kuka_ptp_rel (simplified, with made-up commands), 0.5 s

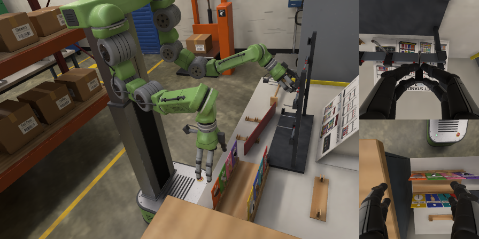R joints 20 -8 84 35 121 146 11, 501 -350 234, 0 0 -100, 0 100 0, 126, tips 18 -74 147, 18 74 147, -18 74 147, -18 -74 147. L joints 7 -4 46 69 27 -74 -77, 692 250 214, 75 0 -66, 0 100 0, 2, tips 19 11 144, 18 -7 144, -18 -15 146, -18 15 147. Torso joints 746. Base. Camera 791 -913 863, -47 68 -56, 87 46 -17

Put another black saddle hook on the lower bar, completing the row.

L: PTP_REL {A1 0.30, A2 -0.57, A3 -1.33, A4 0.06, A5 0.04, A6 2.82, A7 -2.00}
L: GRIP(0.0)
L: SET_thumb({thumb_x 0.0, thumb_y -5.8, thumb_z -2.3})
L: SET_index({index_x 0.0, index_y 8.6, index_z -3.5})
L: SET_middle({middle_x 0.0, middle_y 7.1, middle_z -2.5})
L: SET_ring({ring_x 0.0, ring_y -8.5, ring_z -2.9})
